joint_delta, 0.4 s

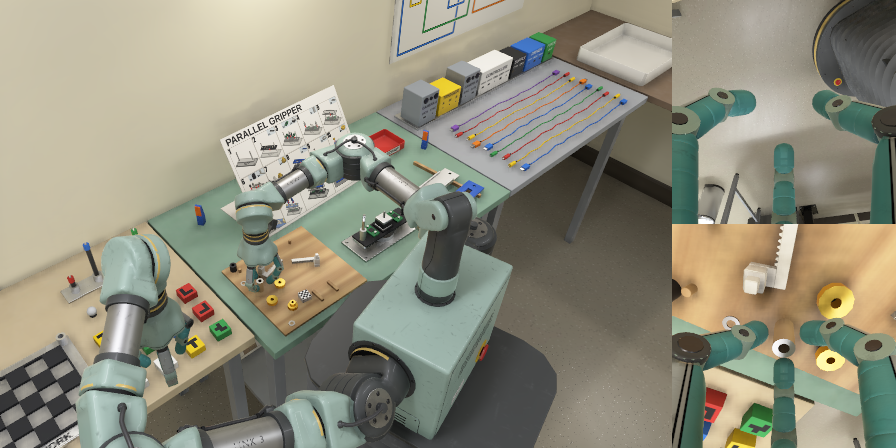R joints 92 24 -97 99 -120 100 60, 494 -80 44, 0 0 -100, -96 28 0, 29, tips 0 -23 146, 20 11 146, -19 11 146. L joints 140 61 -108 116 -105 131 -83, 354 322 298, 0 0 -100, 0 -100 0, 50, tips 0 33 147, 29 -16 147, -29 -17 146. Torso joints 282. Base. Camera -174 647 1130, 39 -63 -67, -84 -55 3

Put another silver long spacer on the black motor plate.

R495499498499496496503501t500501500i500500500m500500500 L500500500500500500500501t500500500i500500500m500500500 B500500500
